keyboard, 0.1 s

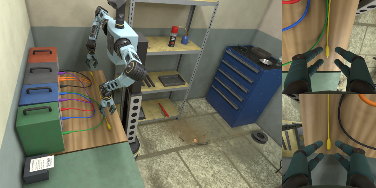R -350 953 1646, -1 100 0, -90 -1 -43, 29, tips 19 -23 131, 19 22 131, -19 22 131, -19 -22 131. L -115 952 1021, 7 100 2, 91 -7 40, 29, tips 18 22 131, 19 -23 131, -19 -23 131, -19 23 131. Base. Camera 1916, 8 60 80, 99 -13 0

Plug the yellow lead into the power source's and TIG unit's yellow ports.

R> f10 L> f10 s1 j1
